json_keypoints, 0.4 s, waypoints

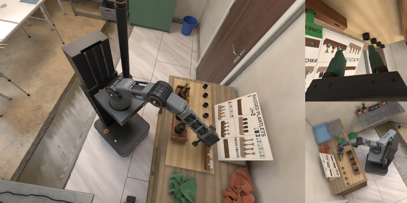R 619 226 143, -2 61 -79, -100 -3 0, 52. Base. Camera 468 -260 965, -25 41 -88, 74 67 11
{"arm": {"points": [621.6, 152.7, 238.3, 654.7, 227.1, 143.1, 582.7, 224.6, 143.4]}, "base": [0.0, 0.0, 0.000]}

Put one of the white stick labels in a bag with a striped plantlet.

{"arm": {"points": [634.5, 119.3, 228.8, 703.6, 161.4, 133.0, 642.9, 200.2, 133.5]}, "base": [-0.4, 0.0, 0.000]}
